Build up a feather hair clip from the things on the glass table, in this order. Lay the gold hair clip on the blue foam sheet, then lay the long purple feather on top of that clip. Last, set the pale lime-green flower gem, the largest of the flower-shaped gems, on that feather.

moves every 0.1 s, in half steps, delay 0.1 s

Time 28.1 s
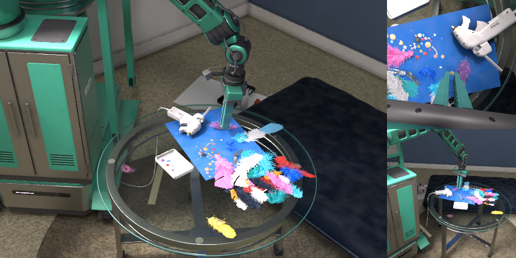C538 R530753574490600500489499599011e464612579

R506524528500500503500
R503522514
R501516507
hold
hold
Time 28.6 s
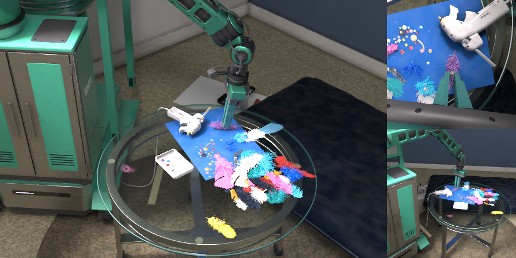C538 R530758579488599499489499599011e465618582

hold
R501500501500500500510
R501500501500500500507
hold
R500500500
hold
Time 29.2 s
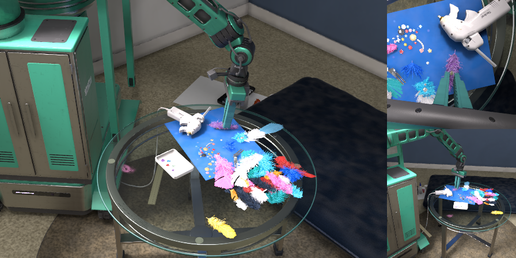C538 R531758579488599500489499599018e465618582

hold
R500490500
R501476501
R499454501499500499532
R494434503500500494500
R486420503501500490540
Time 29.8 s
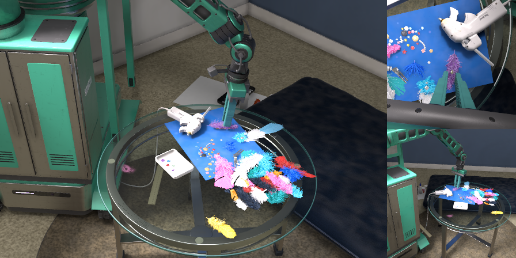C538 R530752579489599499489500599018e464609581

R473418502500500489540
R463424503500500489540
R462440505501500490540
R470460502501500493540
R486480503500500497540
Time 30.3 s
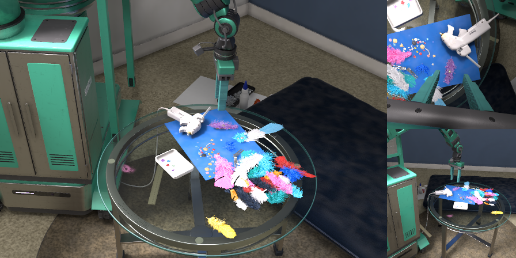C538 R523733580500600500489500599066e456584578

R496496501499500501519
hold
hold
R501500501
hold
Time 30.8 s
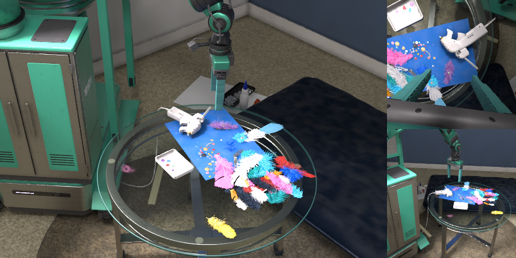C538 R521732580500600499489501599100e455584578

hold
hold
hold
hold
hold
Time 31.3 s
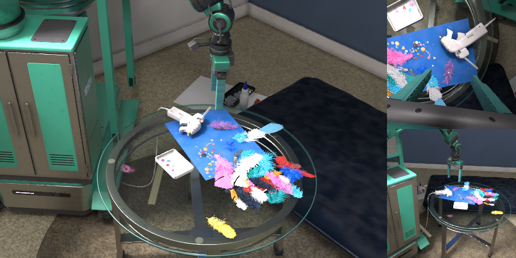C538 R522732580500600499489501599100e455584578

hold
hold
hold
hold
hold
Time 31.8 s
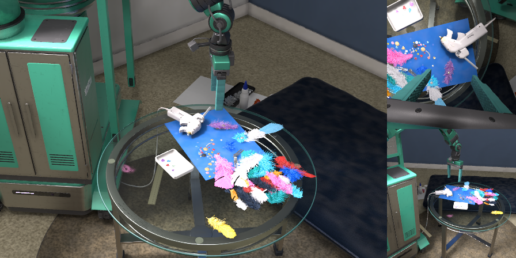C538 R522732580500600499489501599100e455584578

done
